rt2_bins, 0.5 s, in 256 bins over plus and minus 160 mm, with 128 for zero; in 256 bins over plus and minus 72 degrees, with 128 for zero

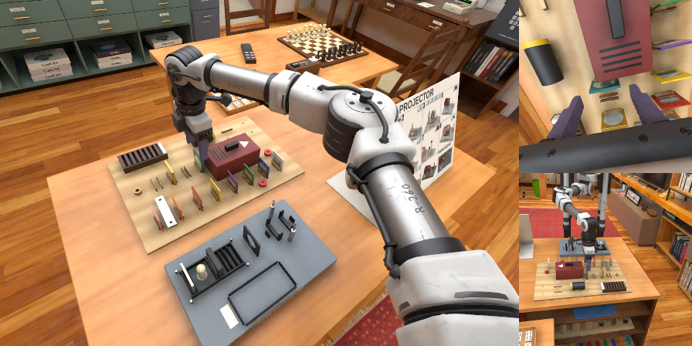R 888 16 92, -1 0 -100, -99 -15 1, 68. Base. Camera 374 137 578, 56 -36 -75, -45 -89 9

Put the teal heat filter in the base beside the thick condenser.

0 128 128 121 128 128 128 97 128 128 128
